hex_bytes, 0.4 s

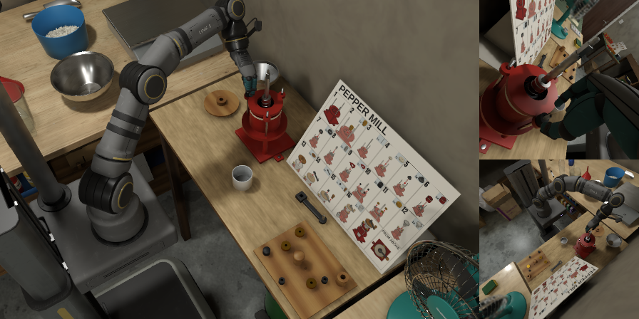R 23 978 944, 1 100 -1, 34 -1 -94, 19, tips 13 18 105, 13 61 105, 6 37 62. Base. Camera 1183, 0 81 58, 100 0 0

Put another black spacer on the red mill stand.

7DBBD677883981E817C62800800800800800800800800800800800800
